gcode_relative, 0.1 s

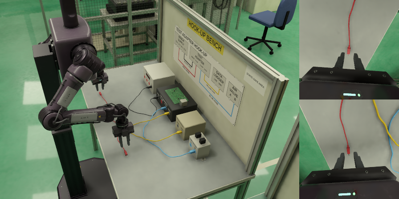R 201 -301 65, 0 -21 -98, 100 0 0, 29. L 194 271 65, -1 21 -98, -100 -8 0, 29. Base. Camera -70 -1375 1237, 29 74 -61, 93 -36 0

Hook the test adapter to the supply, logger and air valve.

T1 G91 G1 X-1.1 Y-1.9 Z-8.2
T2 G91 G1 X0.3 Y1.9 Z-7.8 A-0.2 B0.1 C-0.3 S28.7
